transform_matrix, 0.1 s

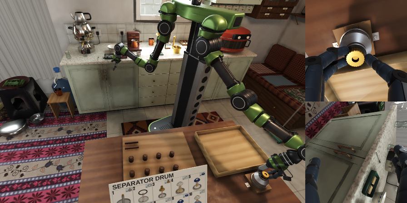R 445 -647 152, 50 -60 -62, 40 -47 79, 126, tips 0 -75 146, 12 74 147, -12 74 147. L 102 842 107, 0 0 -100, 80 -60 0, 27, tips 0 23 145, 12 -21 146, -12 -21 146. Base. Camera 862 849 902, -43 -64 -64, -86 51 6
right matrix: 0.764 0.402 0.505 0.445 0.645 -0.468 -0.604 -0.647 -0.007 0.787 -0.617 0.152; gripper: 0.126; thumb: 0.000 -0.075 0.146; index: 0.012 0.074 0.147; middle: -0.012 0.074 0.147
left matrix: 0.603 0.798 0.000 0.102 0.798 -0.603 -0.002 0.842 -0.001 0.001 -1.000 0.107; gripper: 0.027; thumb: 0.000 0.023 0.145; index: 0.012 -0.021 0.146; middle: -0.012 -0.021 0.146
base: 0.000 0.000 0.000

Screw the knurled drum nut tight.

right matrix: 0.764 0.403 0.504 0.445 0.645 -0.468 -0.603 -0.647 -0.007 0.786 -0.618 0.152
left matrix: 0.252 0.968 0.000 0.102 0.968 -0.252 -0.002 0.842 -0.002 0.000 -1.000 0.106; gripper: 0.032; thumb: 0.000 0.025 0.145; index: 0.012 -0.024 0.146; middle: -0.012 -0.024 0.146
